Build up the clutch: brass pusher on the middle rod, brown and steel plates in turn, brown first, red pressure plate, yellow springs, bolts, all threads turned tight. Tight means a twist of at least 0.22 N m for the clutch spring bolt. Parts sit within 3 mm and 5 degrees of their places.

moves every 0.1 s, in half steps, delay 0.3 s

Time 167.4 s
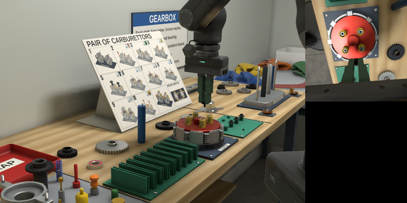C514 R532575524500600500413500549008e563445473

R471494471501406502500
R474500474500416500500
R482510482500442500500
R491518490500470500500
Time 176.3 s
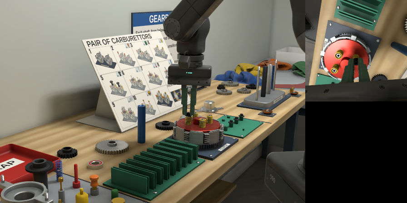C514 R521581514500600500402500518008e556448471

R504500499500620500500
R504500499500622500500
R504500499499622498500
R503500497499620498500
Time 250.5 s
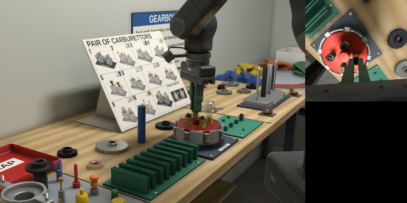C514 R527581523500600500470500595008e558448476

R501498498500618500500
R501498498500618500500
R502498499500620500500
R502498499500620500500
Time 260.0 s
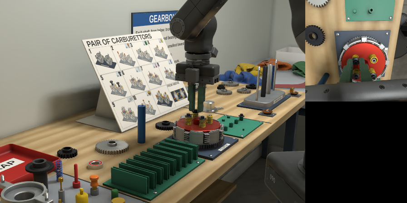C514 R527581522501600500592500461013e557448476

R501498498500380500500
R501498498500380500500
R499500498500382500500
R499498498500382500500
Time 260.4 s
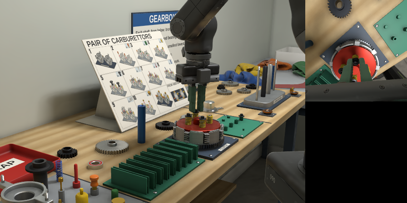C514 R527581522500600500588500547013e557448476

R501498498500380500500
R501498498500380500500
R501500498500380500500
R502500499500380500500
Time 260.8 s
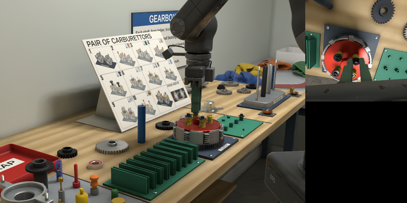C514 R527581522500600500519500598013e557448476

R502498499500382500500
R499498498500384500486
R499498498500420500500
R501500498500468500500
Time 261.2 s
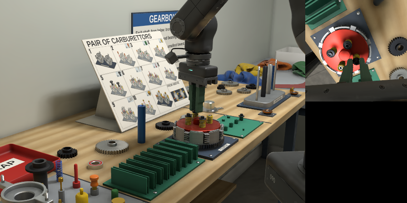C514 R527581522500600500434500576013e557448476

hold
R501500498502504499500
R501500498502542499500
R501500498500588500500
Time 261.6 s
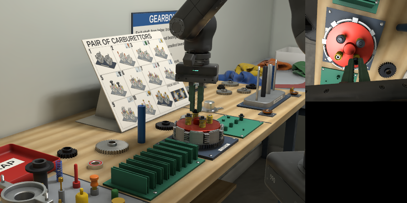C514 R527581523500600500404501528008e557448476

R501500498501614502500
R501500498500618500500
R501500498500618500500
R501500498500620500500
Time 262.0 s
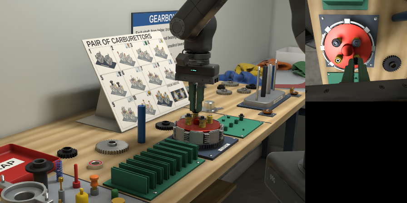C514 R527581523500600500417500556008e557448476

R501500498500620500500
R501500498500620500500
R501500498500620500500
R501500498500620500500
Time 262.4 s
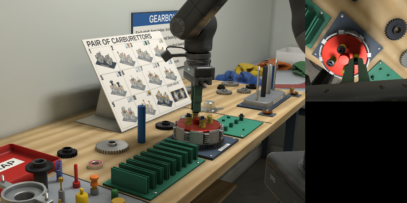C514 R527581522500600500492500600007e557448476

R501500498500620500500
R502500499500618500500
R502500499500618500500
R502500499502620499500
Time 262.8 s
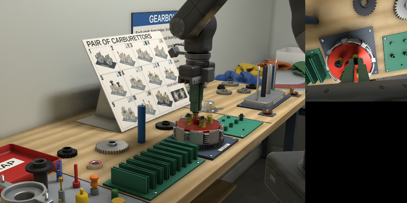C514 R527581522500600500573500568007e557448476

R502500499502620499500
R502500499500620500500
R502500499500620500500
R504500499502620499500
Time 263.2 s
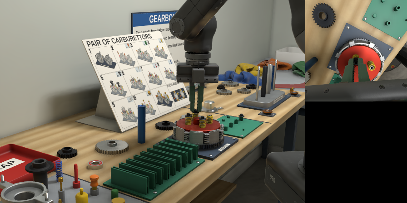C514 R527581522500600500599500486007e557448476

R504500499502618499500
R503500497500618500500
R503500497500620500500
R503500497502618499500
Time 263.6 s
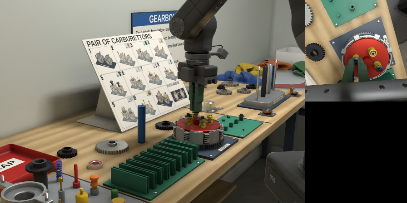C514 R527581522500600500550500414007e557448476

R503500497500580500500
R503500497500532500500
hold
hold
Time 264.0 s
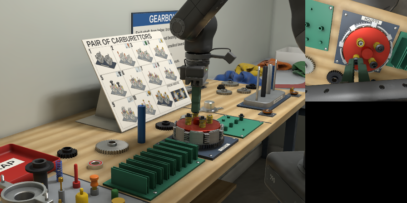C514 R527581523500600500465500406007e557448476

R503500497499498498510
R503500497499498498506
hold
hold
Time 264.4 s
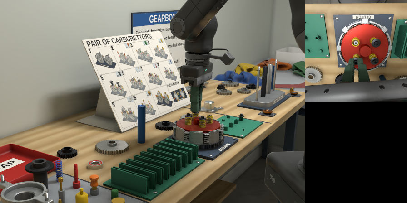C514 R527581523500600500452500413007e558448476

R501502498500496500500
R500500500500460500500
R502498499500412500500
R501498498500386500500
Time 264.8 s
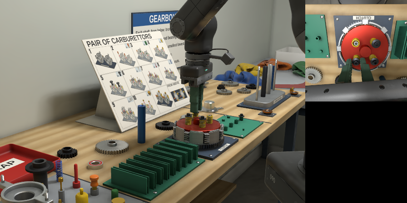C514 R527581522500600500452500412015e557448476

R501498498500382500500
R499498498500380500500
R501498498500380500500
R501500498500380500500
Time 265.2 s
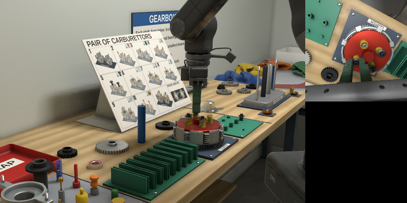C514 R527581522500600500504500400013e557448476

R501500498500380500500
R499498498500382500500
R501498498500382500500
R502498499500380500500
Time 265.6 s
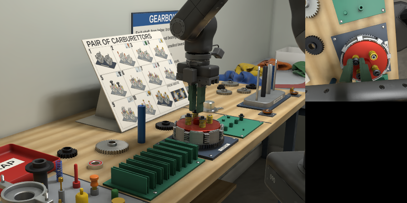C514 R527581522500600500574500432013e557448476

R502500499500380500500
R499500498500380500500
R501498498500380500500
R501498498500382500500
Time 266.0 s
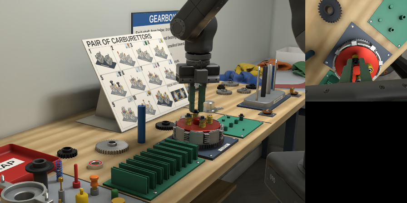C514 R527581522500600500597500526013e557448476

R501498498500382500500
R499500498500380500500
R501500498500380500500
R501498498500380500500
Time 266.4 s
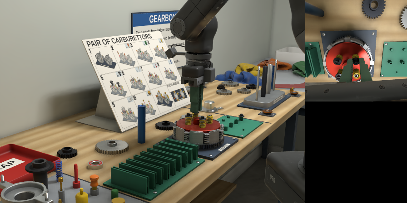C514 R527581522500600500540500592013e557448476

R501498498502380499500
R499498498502382499500
R501500498500384500486
R502500499500420500500
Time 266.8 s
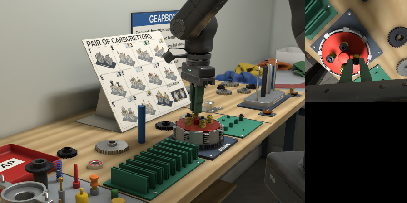C514 R527581522500600499453500588013e557448476

R502498499500468500500
hold
hold
hold
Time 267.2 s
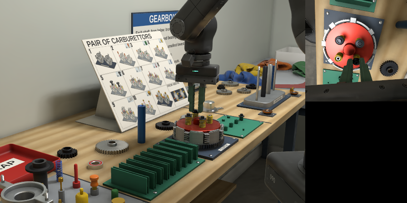C514 R527581523500600500405500530013e557448476

R501498498500504500500
R501498498500540500500
R501498498500588500500
R501498498500614500500
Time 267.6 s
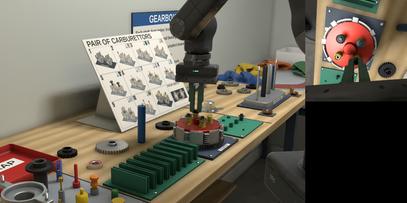C514 R527581523500600500404500528009e557448476

R501498498500618500500
R501498498500618500500
R501498498500620500500
R501498498500620500500
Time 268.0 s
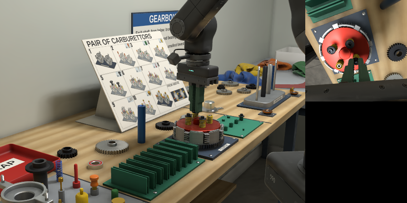C514 R527581523500600500440500580008e557448476

R501498498500620500500
R501498498500620500500
R501498498500620500500
R502498499500618500500
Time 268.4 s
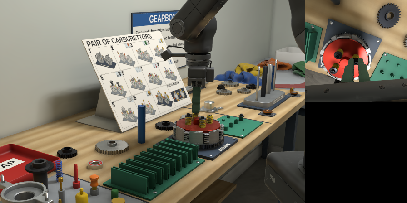C514 R527581522500600500525500597008e557448476

R502498499500618500500
R502498499502620499500
R502498499502620499500
R502498499500620500500
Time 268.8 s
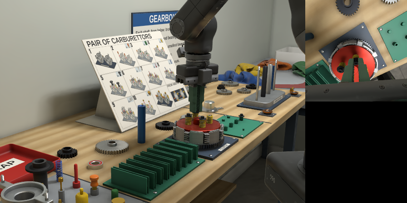C514 R527581522500600500591500541008e557448476

R502498499500620500500
R504498499500620500500
R504498499502618499500
R504498499502618499500
